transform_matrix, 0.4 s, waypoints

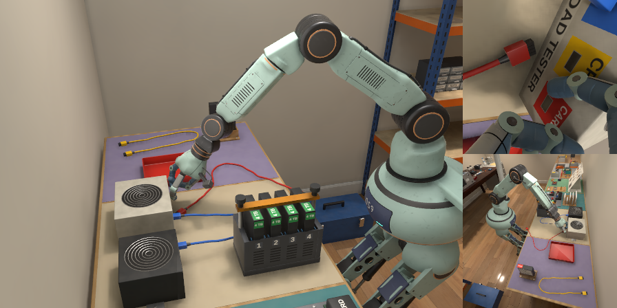R 651 -120 58, 55 -6 -83, 83 -8 55, 42, tips 0 29 102, 28 0 137, -31 5 139. Base. Camera 688 898 757, -18 -85 -49, -98 22 -2
matrix: 0.099 0.829 0.550 0.651 0.995 -0.081 -0.057 -0.120 -0.003 0.553 -0.833 0.058; gripper: 0.042; thumb: 0.000 0.029 0.102; index: 0.028 0.000 0.137; middle: -0.031 0.005 0.139
base: 0.000 0.000 0.000

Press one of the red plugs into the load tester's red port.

matrix: 0.101 0.834 0.543 0.653 0.995 -0.083 -0.057 -0.119 -0.002 0.546 -0.838 0.058; gripper: 0.050; index: 0.033 0.021 0.146; middle: -0.029 0.004 0.141
